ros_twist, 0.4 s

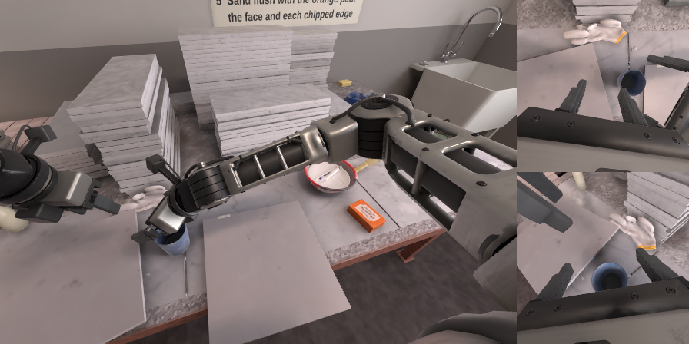R 428 138 943, 37 67 -64, 88 -48 0, 108. L 426 227 1001, 33 -9 -94, -26 -97 0, 55. Base. Head -15 44. Camera 119 -21 1322, 70 -19 -69, -26 -97 0

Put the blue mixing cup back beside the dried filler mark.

right_twist: {linear: {x: 0.001, y: -0.003, z: -0.144}, angular: {x: 0.00, y: 0.00, z: 0.00}}
right_gripper: {position: 0.108}
left_twist: {linear: {x: 0.000, y: 0.000, z: 0.000}, angular: {x: 0.00, y: 0.00, z: 0.00}}
left_gripper: {position: 0.055}
cmd_vel: {linear: {x: 0.000, y: 0.000}, angular: {z: 0.000}}
head: {pan: 0.00, tilt: 0.00}
